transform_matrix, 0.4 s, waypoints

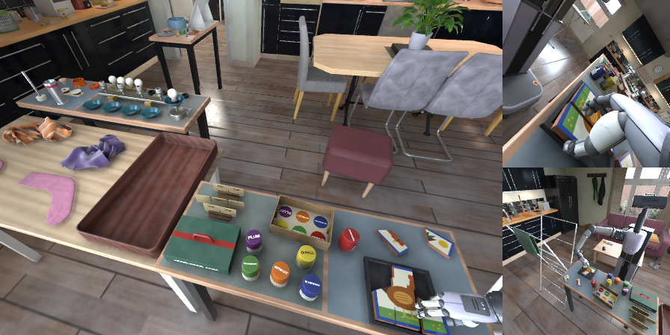R 412 -319 881, -1 13 -99, -13 98 13, 55, tips 13 5 104, 20 73 105, 6 73 105, -8 34 52. Base. Camera 125 31 1511, 64 29 -71, 41 -91 0
matrix: -0.991 -0.131 -0.014 0.412 -0.132 0.983 0.125 -0.319 -0.003 0.126 -0.992 0.881; gripper: 0.055; thumb: 0.013 0.005 0.104; index: 0.020 0.073 0.105; middle: 0.006 0.073 0.105; ring: -0.008 0.034 0.052
base: 0.000 0.000 0.000

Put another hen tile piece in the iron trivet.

matrix: -0.991 -0.131 -0.014 0.410 -0.132 0.987 0.093 -0.312 0.002 0.094 -0.996 0.888; middle: 0.006 0.072 0.105; ring: -0.008 0.034 0.055
